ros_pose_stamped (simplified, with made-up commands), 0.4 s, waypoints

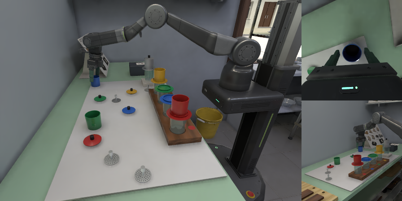R 799 -298 62, 17 -4 -99, -25 -97 0, 78. Base. Camera 620 716 409, -15 -87 -46, -99 16 1
pose: {position: {x: 0.7993, y: -0.2980, z: 0.0624}, orientation: {x: 0.988, y: -0.128, z: 0.086, w: 0.010}}
gripper: {position: 0.0785}
base: {forward: 0.0000, left: 0.0000, turn_left: 0.000}

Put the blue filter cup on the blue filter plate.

pose: {position: {x: 0.7996, y: -0.2981, z: 0.0542}, orientation: {x: 0.988, y: -0.128, z: 0.087, w: 0.014}}
